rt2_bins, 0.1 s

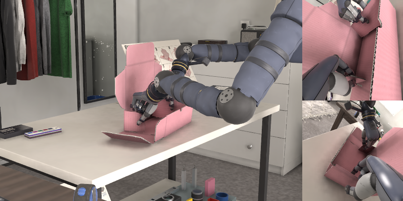R 537 -79 55, 0 5 -100, 9 99 5, 15, tips 15 25 124, 15 67 125, 7 44 68, -10 40 61, -22 40 55. L 581 131 37, 42 5 -91, -56 80 -22, 0, tips 11 -43 121, 17 -53 124, 6 -46 61, -10 -43 56, -22 -42 51. Base. Camera -45 1423 413, 40 -89 -21, -91 -41 0

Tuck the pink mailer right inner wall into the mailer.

0 129 127 128 128 128 128 217 128 128 128 129 125 128 128 128 128 128 128 129 128 128 128 128 128 128 128 128 128 255 128 128 128 128 128 128 128 128 128 128 128 128 128 128 128 128 128 128
